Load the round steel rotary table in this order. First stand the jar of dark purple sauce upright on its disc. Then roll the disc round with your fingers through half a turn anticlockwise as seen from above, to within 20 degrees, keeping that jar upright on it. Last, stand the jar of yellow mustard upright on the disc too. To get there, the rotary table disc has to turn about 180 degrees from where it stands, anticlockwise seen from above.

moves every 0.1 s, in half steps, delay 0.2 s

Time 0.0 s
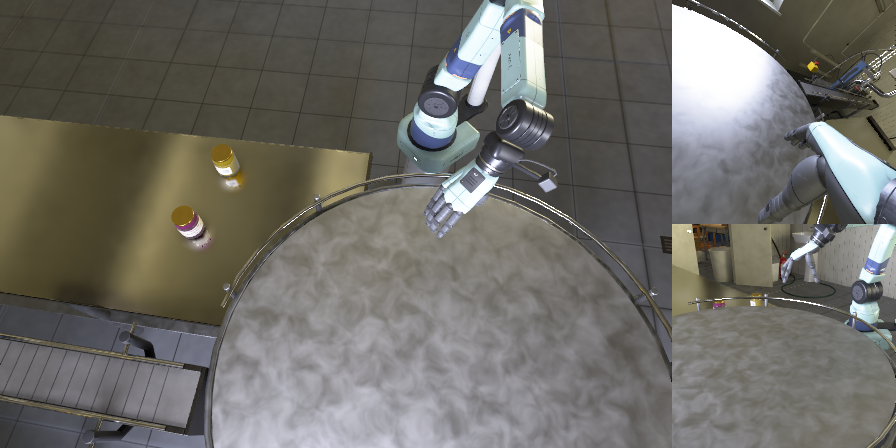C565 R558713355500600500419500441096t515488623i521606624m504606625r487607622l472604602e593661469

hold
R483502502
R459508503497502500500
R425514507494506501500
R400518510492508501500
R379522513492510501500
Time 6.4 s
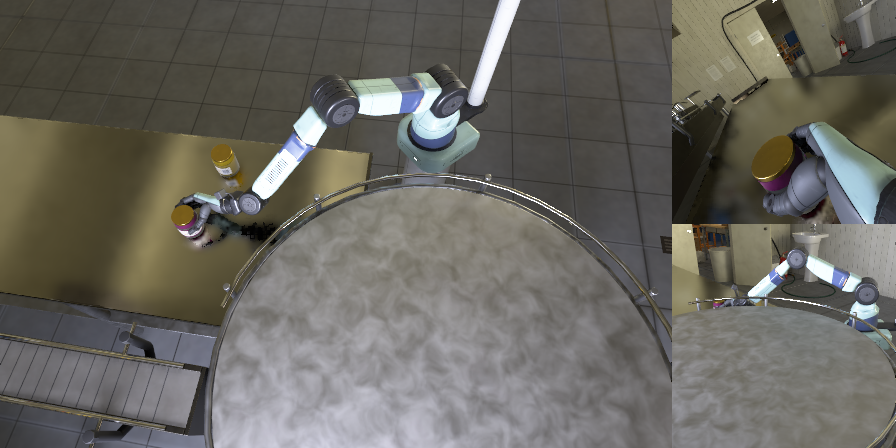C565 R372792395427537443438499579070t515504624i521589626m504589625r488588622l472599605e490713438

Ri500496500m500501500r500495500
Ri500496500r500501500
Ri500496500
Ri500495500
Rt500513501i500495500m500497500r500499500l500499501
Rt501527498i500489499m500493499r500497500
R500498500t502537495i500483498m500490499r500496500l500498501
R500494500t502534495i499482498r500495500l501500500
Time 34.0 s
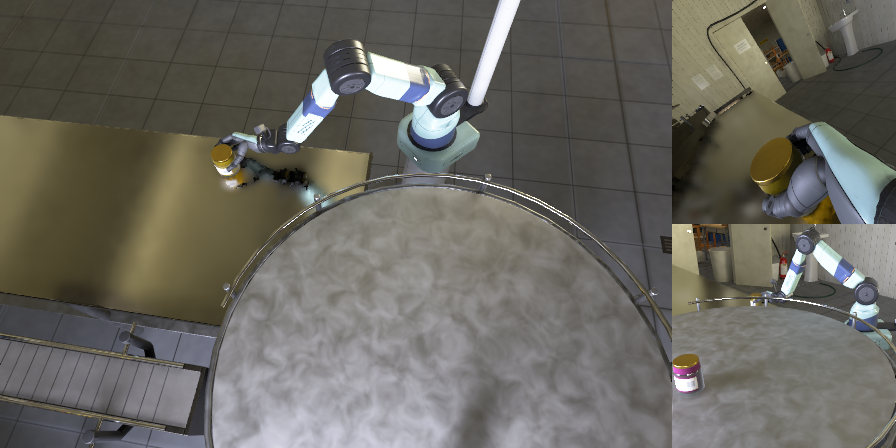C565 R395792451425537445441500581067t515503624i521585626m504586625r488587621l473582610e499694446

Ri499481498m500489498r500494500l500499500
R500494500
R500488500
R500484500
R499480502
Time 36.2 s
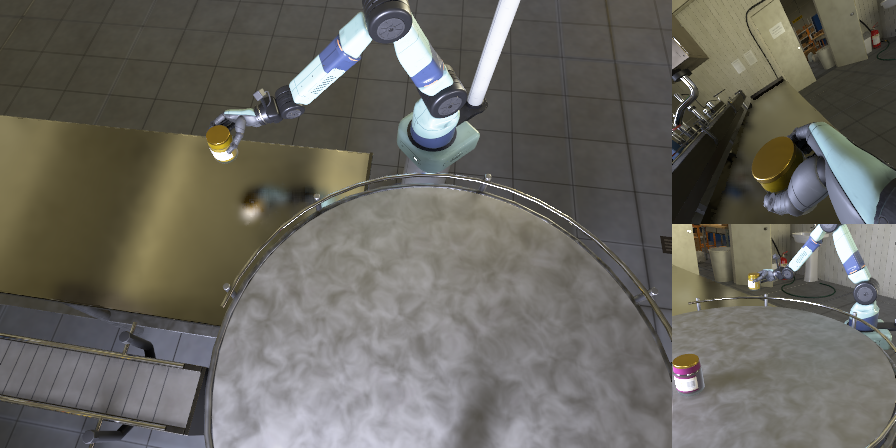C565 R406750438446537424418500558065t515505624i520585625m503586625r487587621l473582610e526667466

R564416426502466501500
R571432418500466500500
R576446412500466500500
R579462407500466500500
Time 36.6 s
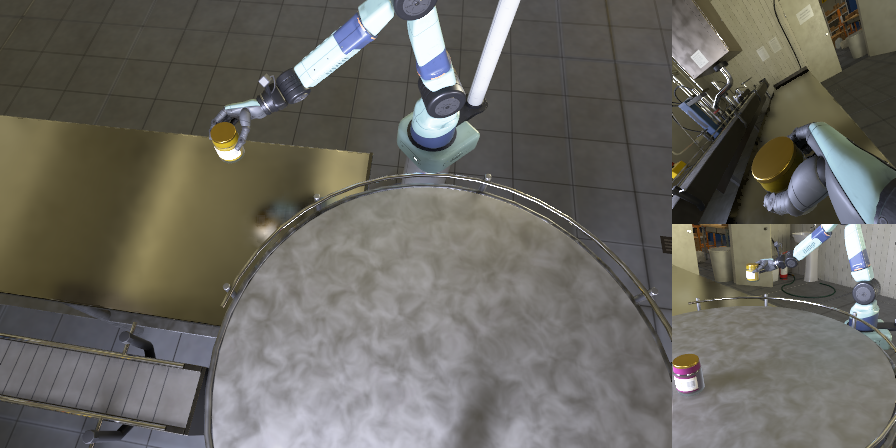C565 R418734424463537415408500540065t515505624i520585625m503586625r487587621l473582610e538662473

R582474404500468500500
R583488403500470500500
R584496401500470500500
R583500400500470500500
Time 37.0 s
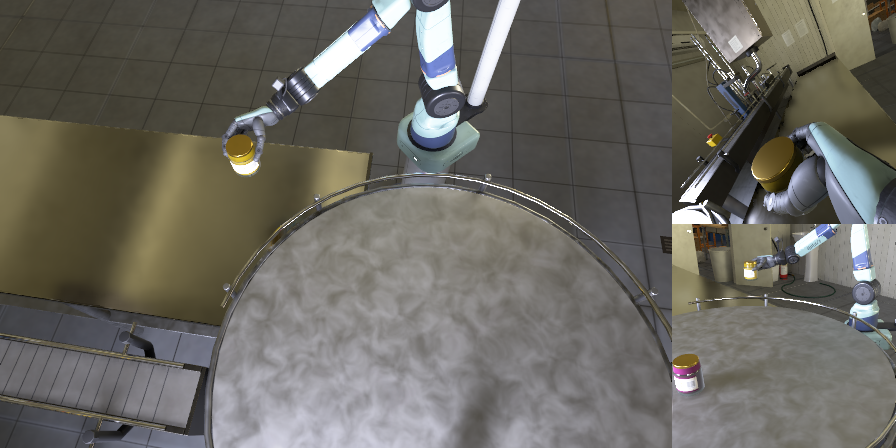C565 R433729407480537409402500521065t515505624i520585625m503586625r487587621l473582610e545659475

R583500400500470500500
R583502403500470500500
R584502401500470500500
R584502401500470500500
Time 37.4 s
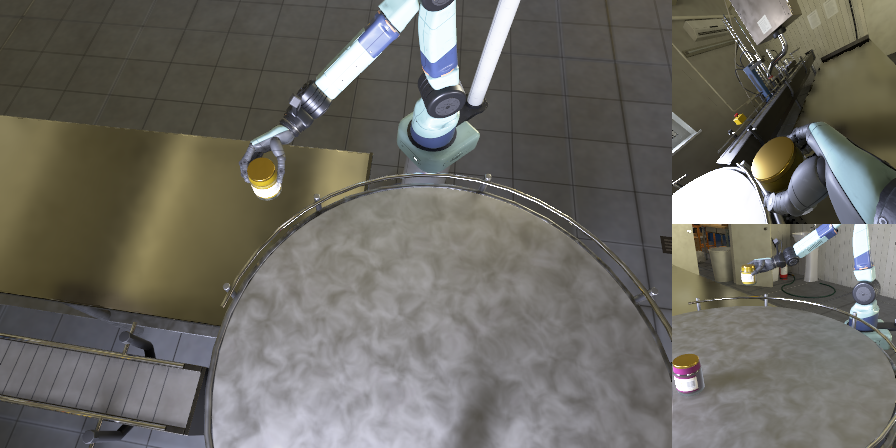C565 R449730389497537407400500503065t515505624i520585625m503586625r487587621l473582610e547659473

R584502401500470500500t501534495i501481498r501494500
R584500401500470500500
R583502400500472500500
R583502400500472500500
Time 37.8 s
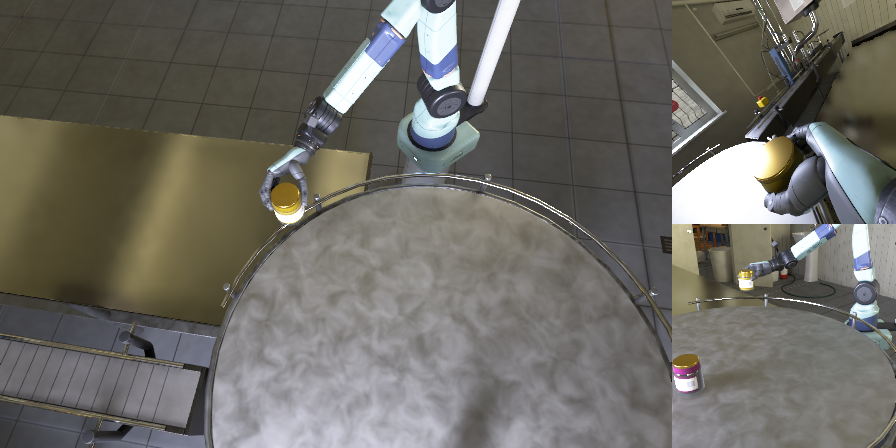C565 R465730371515537408401500484065t514505624i521585625m503586625r487588621l473582609e546659471

R584502401500472500500
R584502401500470500500
R583506400500472500500e472512465
R582518401500470500500t503534495l499500500e464518456
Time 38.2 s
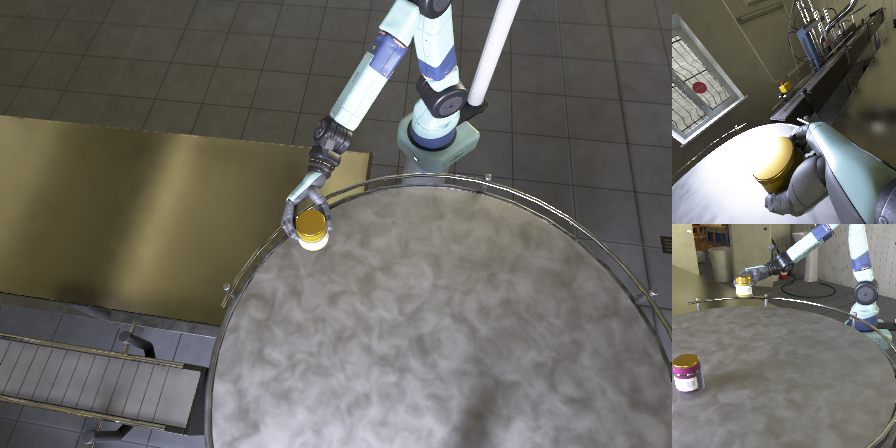C565 R480731353531537412406500467065t513505624i521585625m503586625r487588621l473582609e542661467

R578534406500470500500
R569554417500470500500
R560566428500472500500
R544564448500476500500
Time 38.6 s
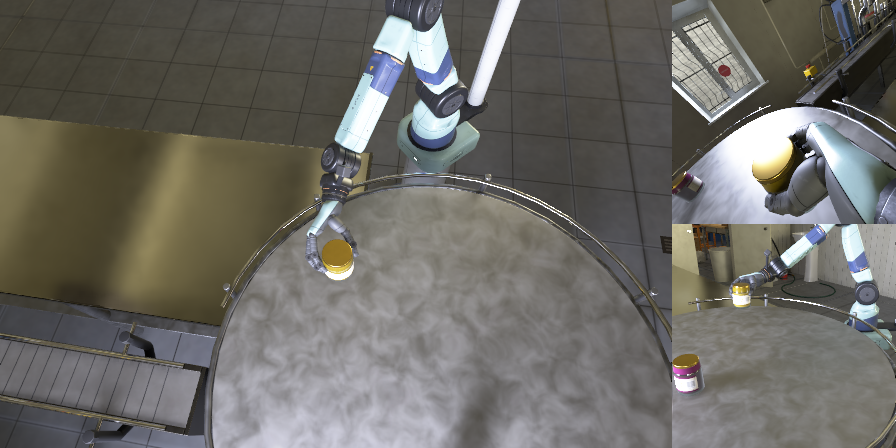C565 R493735337544538419412500452065t514505624i521585625m503586625r487588621l472582609e537664461

R528552466500484500500t504534495l501500500
R513530484500492500500
hold
hold
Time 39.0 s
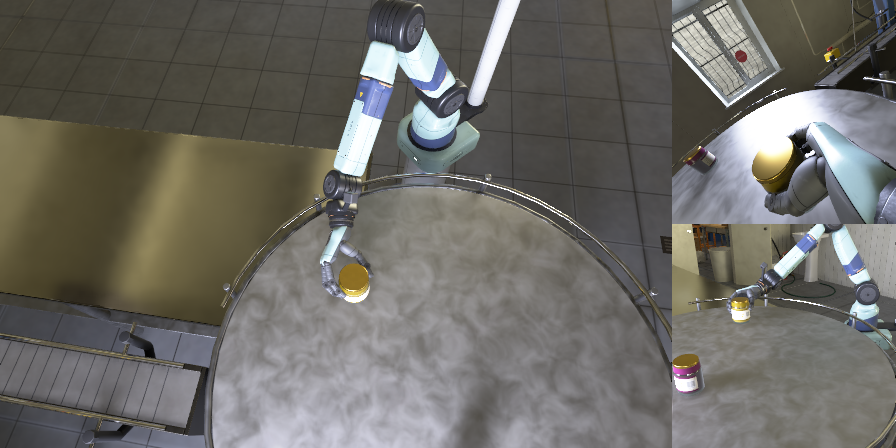C565 R501747328555537426420500440065t514505624i521585625m503586625r487588621l473583609e526671451

hold
R499504502
R500512500
R500516500
R500516500t503526498i499486499m500491499r501496500
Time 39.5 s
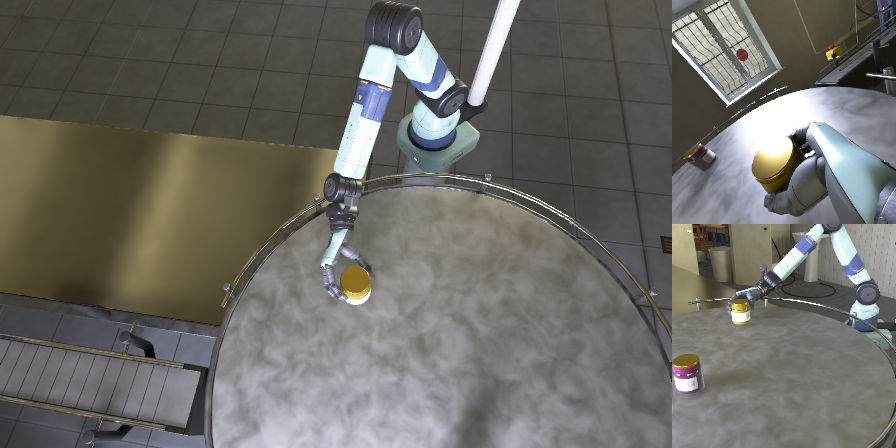C565 R501748328556538426420500440065t515506624i521585625m503586625r487588621l473582609e525671451

Rt501509500i500495500m500497500r500499500
Rt500499500i500501500m500501500r500501500l500501500
Rt499497500i500503500m500503500r500503500l500504500
Rt499496500i500505500m500506500r500506500l500505500
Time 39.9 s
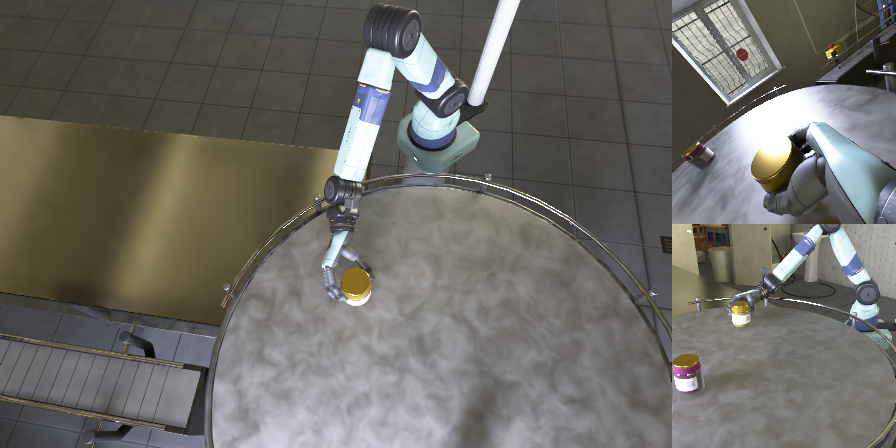C565 R502750328556537426420500440067t515503624i521585626m503587625r487588621l473583609e524672450

R500500500t500486499i500517499m500517500r500516500l500517495
Rt500485498i500518499m500517500r500513500l500516494
Rt501489498l499514494
R500500500t500497499r500505500
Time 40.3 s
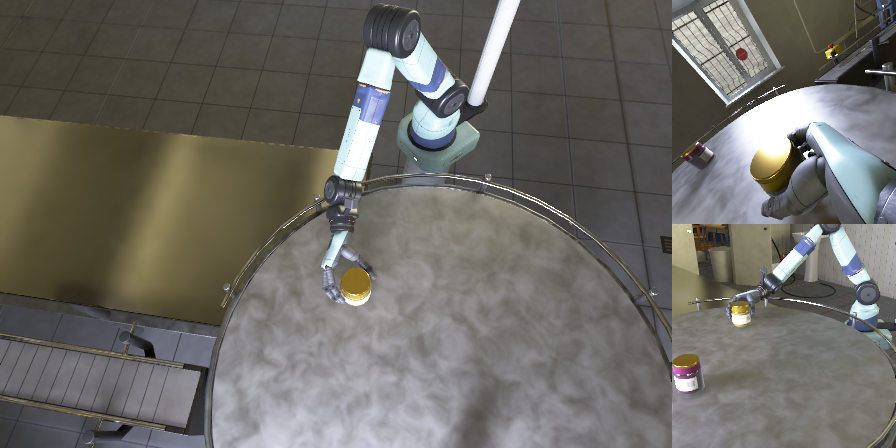C565 R501750328556538426420500440089t515494624i521597626m503598626r487599622l473595607e524672450

R497498503
R487486516
R475472531m501500500
R467456545
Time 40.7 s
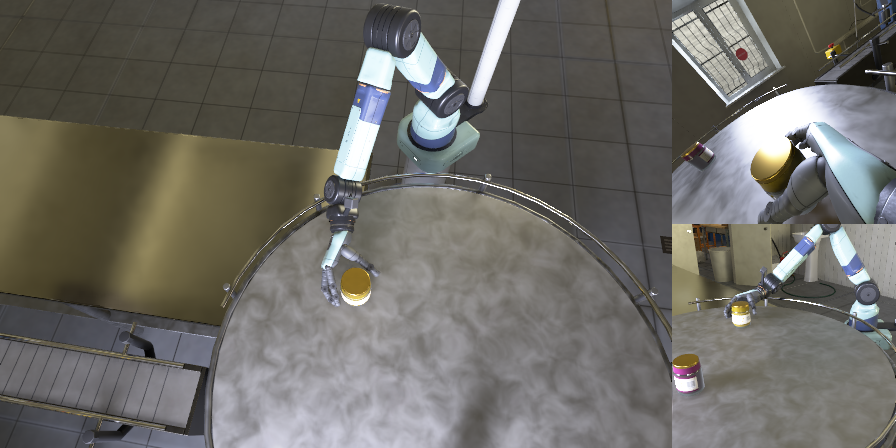C565 R501750328556538426420500440096t515488623i521606624m503606625r487607622l472603603e524672450

R463444550
R463428550
R464414545
R469402539
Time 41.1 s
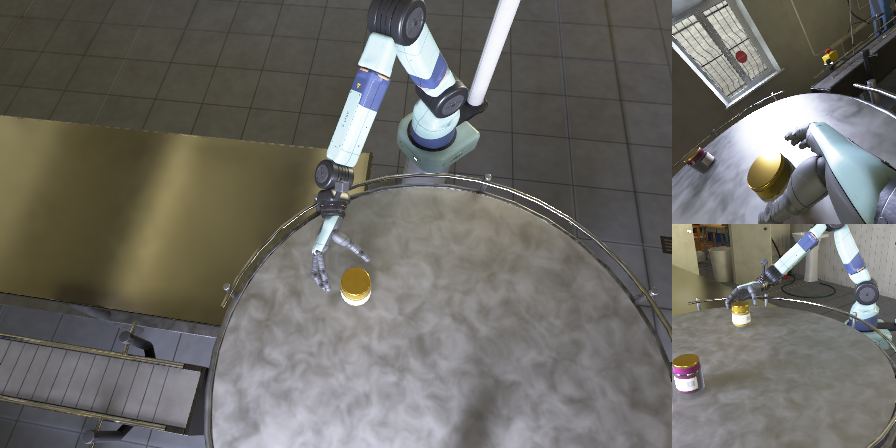C565 R495740337555538426420500440096t515488623i521606624m504606625r487607622l472603603e528667458

R472400534
R482416526
R485440519
R492468509
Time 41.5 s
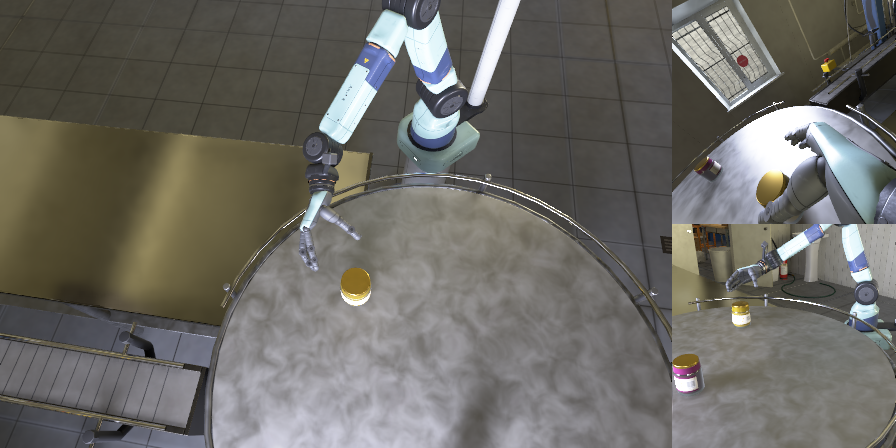C565 R489723344555538426420500440096t515488623i521606624m504606625r487607622l472603603e537663465

hold
hold
hold
hold
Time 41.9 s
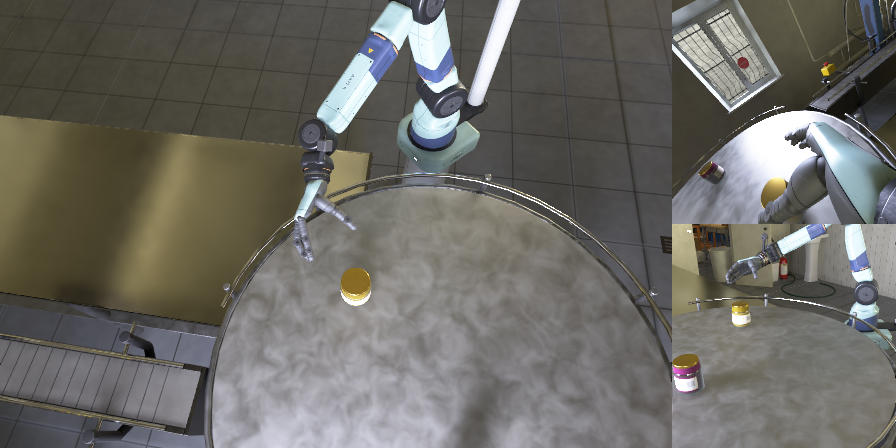C565 R488718345555538426420500440096t515488623i521606624m504606625r487607622l472603603e539662466

hold
hold
hold
hold
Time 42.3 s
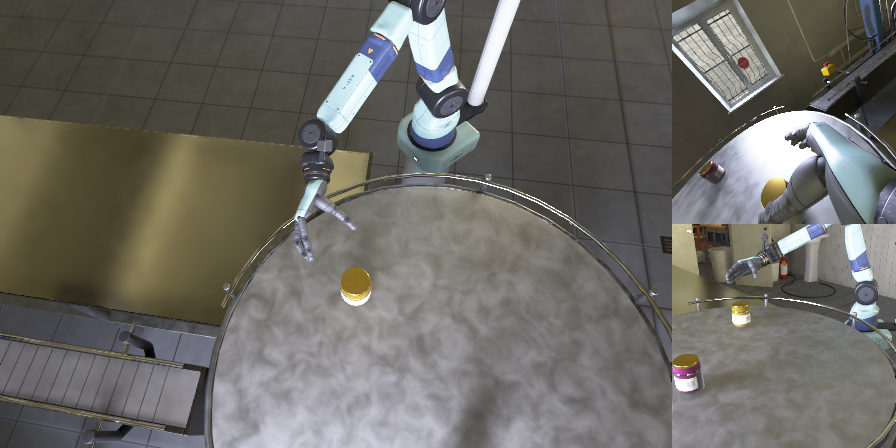C565 R489718345556538426420500440096t515488623i521606624m504606625r487607622l472603603e539662466

hold
hold
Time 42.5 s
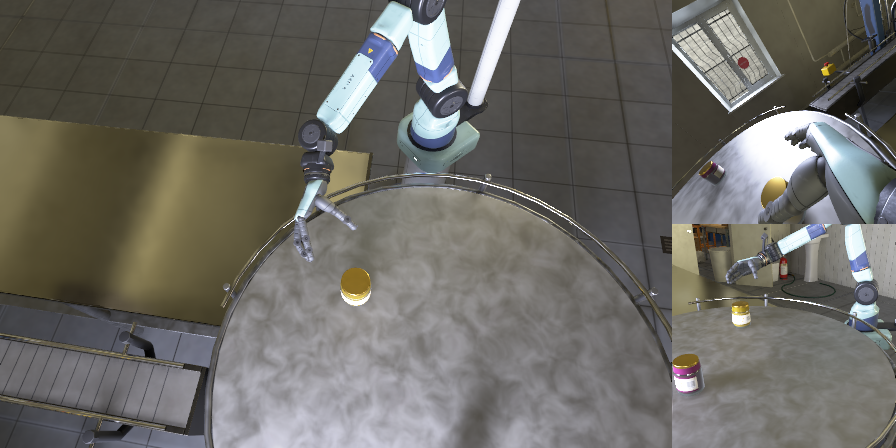C565 R489718345556538426420500440096t515488623i521606624m504606625r487607622l472603603e539662466

hold
hold
hold
hold
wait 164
done
